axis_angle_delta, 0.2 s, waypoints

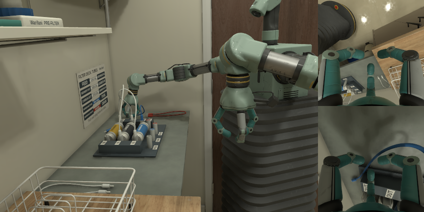R 576 -604 47, 23 -9 -97, -57 79 -21, 33, tips 0 -24 133, 21 12 132, -21 12 133. L 404 384 253, -1 -1 -100, 31 95 -1, 32, tips 0 24 133, 21 -13 132, -21 -13 133. Base. Camera 777 1004 552, -23 -93 -27, -96 26 -6

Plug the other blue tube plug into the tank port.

right position: -0.1 0.4 -0.8; rotation: -0.23 -0.02 -0.97 2.1; gripper: 2.7; thumb: 0.0 0.2 -0.1; index: -0.2 -0.2 -0.1; middle: 0.3 -0.1 -0.1
left position: 0.0 0.0 0.0; thumb: 0.0 0.0 0.0; index: 0.0 0.0 0.0; middle: 0.0 0.0 0.0
base: 0.0 0.0 0.0
